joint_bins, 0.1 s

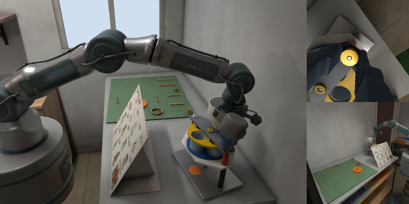R joints 15 59 48 0 73 -139, 747 -189 222, 0 0 -100, -82 -57 0, 29. Torso joints 243. Base. Camera 424 -747 733, 12 86 -49, 99 -15 -1

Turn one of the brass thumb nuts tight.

127 127 130 128 127 167 67 128 128 128 128
